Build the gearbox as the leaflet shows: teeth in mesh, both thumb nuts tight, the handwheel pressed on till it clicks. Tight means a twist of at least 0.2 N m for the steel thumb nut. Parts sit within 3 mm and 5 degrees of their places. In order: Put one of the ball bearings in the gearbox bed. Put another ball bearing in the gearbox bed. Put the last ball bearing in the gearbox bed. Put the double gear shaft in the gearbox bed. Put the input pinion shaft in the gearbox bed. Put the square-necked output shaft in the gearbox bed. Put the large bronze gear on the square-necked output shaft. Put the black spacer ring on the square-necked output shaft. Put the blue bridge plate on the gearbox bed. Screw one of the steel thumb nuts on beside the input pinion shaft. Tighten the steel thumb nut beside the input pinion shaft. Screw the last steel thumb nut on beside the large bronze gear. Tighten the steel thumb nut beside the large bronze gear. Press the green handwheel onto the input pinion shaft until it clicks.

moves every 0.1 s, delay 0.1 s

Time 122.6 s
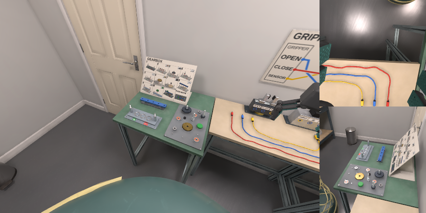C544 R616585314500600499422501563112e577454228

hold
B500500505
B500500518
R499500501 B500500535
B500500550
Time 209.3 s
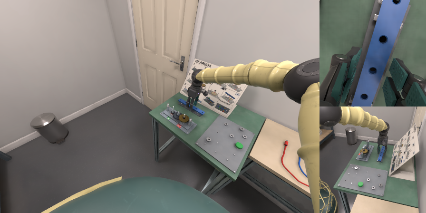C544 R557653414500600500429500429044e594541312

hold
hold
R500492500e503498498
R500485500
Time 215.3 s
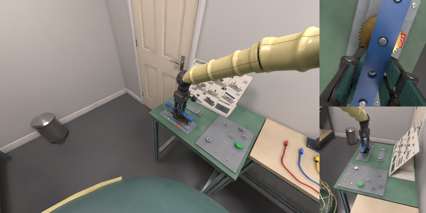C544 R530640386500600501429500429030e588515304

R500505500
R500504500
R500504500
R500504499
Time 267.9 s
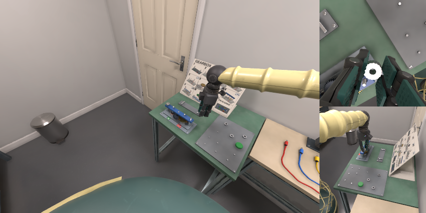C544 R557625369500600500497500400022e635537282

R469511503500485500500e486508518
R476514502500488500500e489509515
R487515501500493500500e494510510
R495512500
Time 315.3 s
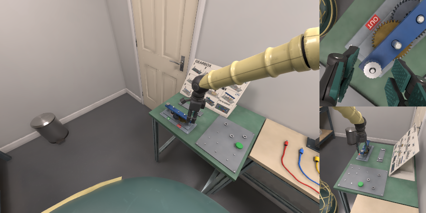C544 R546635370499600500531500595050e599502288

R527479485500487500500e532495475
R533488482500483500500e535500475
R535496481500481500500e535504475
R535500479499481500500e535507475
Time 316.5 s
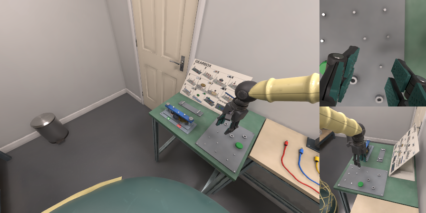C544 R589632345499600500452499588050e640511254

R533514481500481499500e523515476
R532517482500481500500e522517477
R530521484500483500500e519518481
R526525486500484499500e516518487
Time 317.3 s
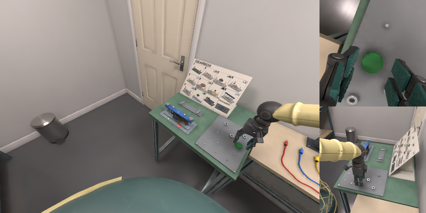C544 R610648333499600499420500560050e653523243

R499503501500500500500
hold
R500499500
hold
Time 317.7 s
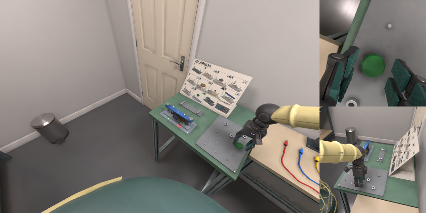C544 R610650333499600499420500560050e653524244

hold
hold
R499506501
R499512502
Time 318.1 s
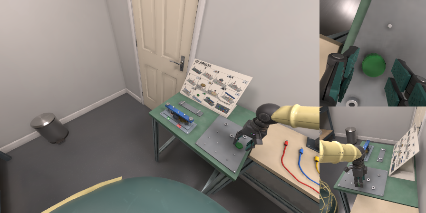C544 R610650333499600500420500560050e653524244

R499513501e501509506
R500510500
R500506500
hold
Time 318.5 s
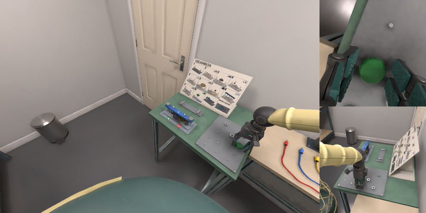C544 R609655334499600499420500560050e653526246

R500500500
hold
R500500500500500500460
R500500500500500500460
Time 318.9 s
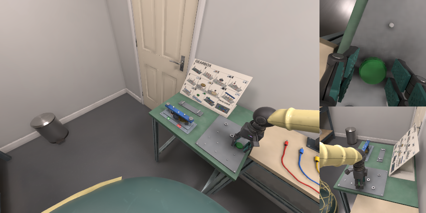C544 R610655334499600499420500560045e653526246

R499499500500500500460
R500499500500500500490
R500499500500500500490
R499493500500499500490
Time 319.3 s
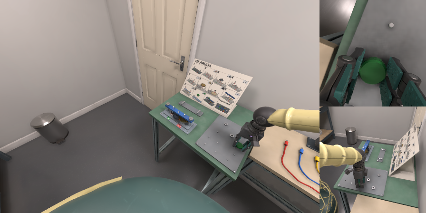C544 R610655334499600499420500560034e653526246

R497485502500498500500
R489475507500496500500e495490500
R480469513499492500500e492488506
R471470519500487499500e488489515
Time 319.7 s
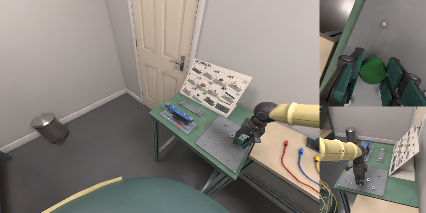C544 R605645337499600499416500555034e651522247

R465475524500483500500e485492522
R463481525500482500500e483496527
R462484526500481500500e483498528
R461486526500481500500e482500530
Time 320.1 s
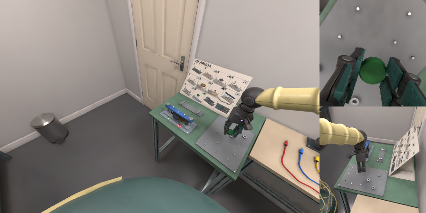C544 R590636347500600499405500531034e644519257

R461487527500482500500e481501530
R460488527500482500500e481502530
R460489527501481500500e480504530
R461490526501481500500e479504529
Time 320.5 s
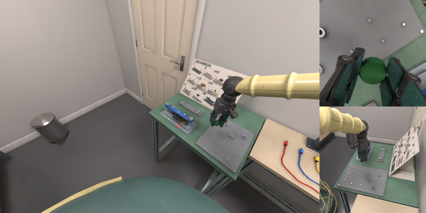C544 R573631359501600499400501503034e635521271

R461491526500482500500e478505529
R461490527500482500500e477506529
R460491527501482500500e476507528
R460491527501481500500e475507527
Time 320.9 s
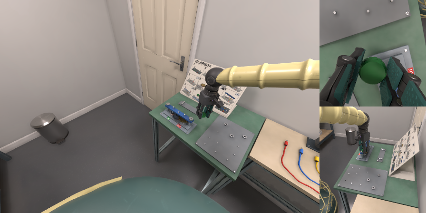C544 R556627371501600499403501475034e625523284

R460491526501481500500e473507527
R460492527500482500500e472508527
R460495527500482500500e471511528
R460497527501481500500e470513527
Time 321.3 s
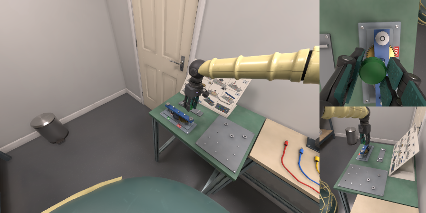C544 R539623383501600499414500449034e613527296

R461501527501482500500e469514526
R465509524501486500500e470516525
R470515521501489500500e474517521
R481518513501493500500
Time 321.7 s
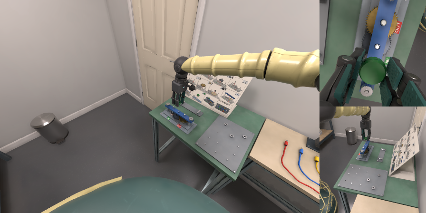C544 R524627393501600499427500431034e600534307

R492515505
R499509501
R500505499
R500503500
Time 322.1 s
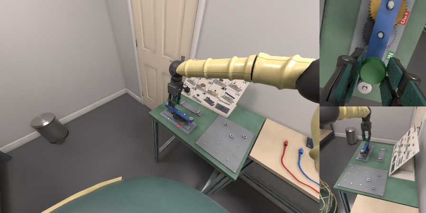C544 R521631395501600500429501430034e597536309

hold
hold
hold
R500501499500499500500
R500502499
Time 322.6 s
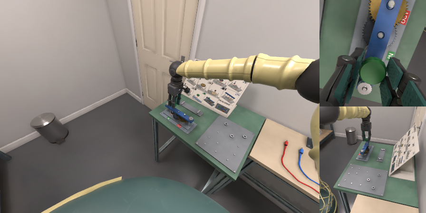C544 R521632395501600500429501429034e597537309

R501504500
R501504500
R500505500
R499505500
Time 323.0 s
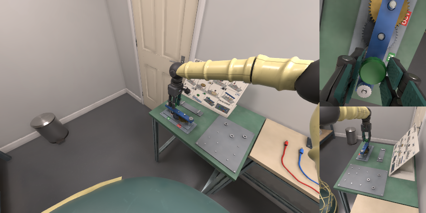C544 R522634395501600500430501429034e597537310

R500505500
R500506500
R500506500e502506501
R500505499
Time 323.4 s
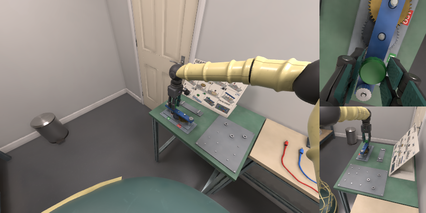C544 R521636395501600500430501429034e598539310

R501505499
R501505500
R500504500
hold
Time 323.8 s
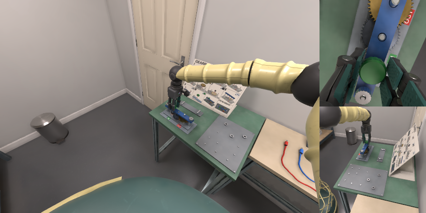C544 R521637395501600500430500429034e598540311

hold
R501501500
R501500500
R501499500
R501497499
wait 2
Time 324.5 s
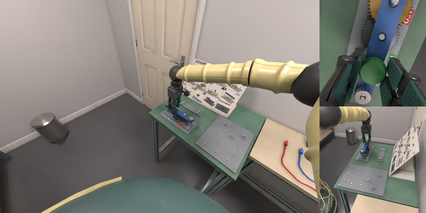C544 R521637394500600500430500429034e598540310

R500499500500500500500
hold
hold
hold
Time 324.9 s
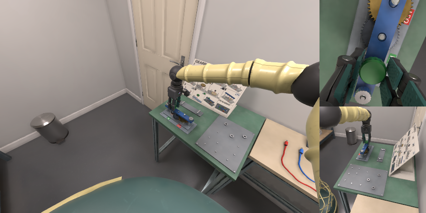C544 R521637395500600500430500429034e598540310

R500500500500500500500
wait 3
R500499500500500500535
hold
hold
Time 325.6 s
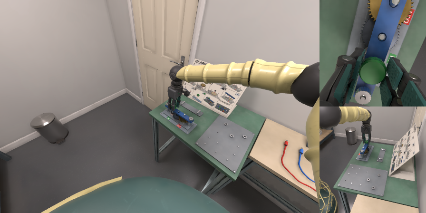C544 R521637395500600499430499429047e598540310

hold
R499499499
R500491499500500499500
R501481499
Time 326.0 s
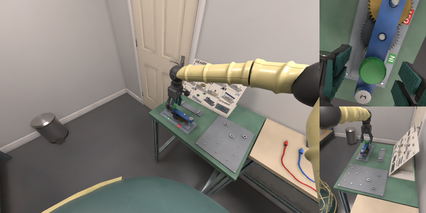C544 R521637395500600499430500429070e598539310

R500467498e501482493
R499457494e503478490
R497453484e506473486
R496455475e509470482
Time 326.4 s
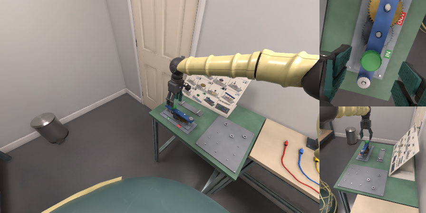C544 R521621393501600500430500429070e599529305

R494463469e509472482
R494473469e510478483
R495483476e507486488
R498491485e505492493
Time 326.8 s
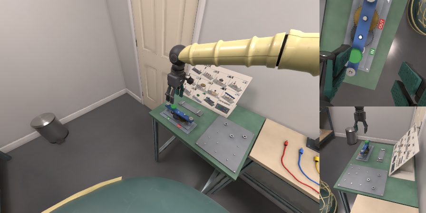C544 R519607380501600500430501429070e603519298

R498497493e502497497
R499499498e500499500
Re500501500
hold
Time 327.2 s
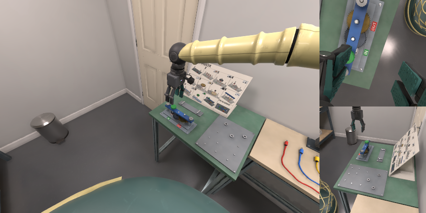C544 R518605377501600500430500429070e603518297

hold
hold
hold
hold
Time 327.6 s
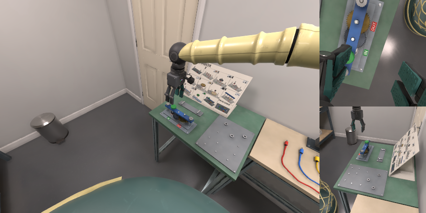C544 R518605378501600500430500429070e603518298

hold
hold
hold
hold
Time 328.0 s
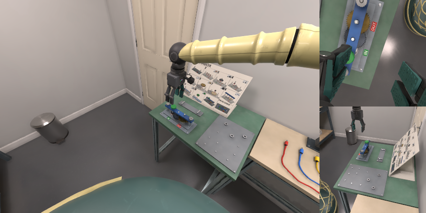C544 R518605378501600500430500429070e603518298

hold
hold
hold
hold
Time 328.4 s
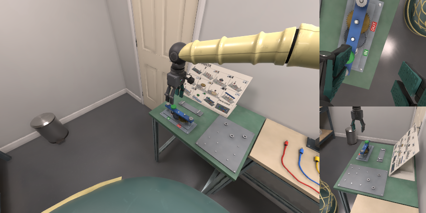C544 R518605378501600500430500429070e603518298

done
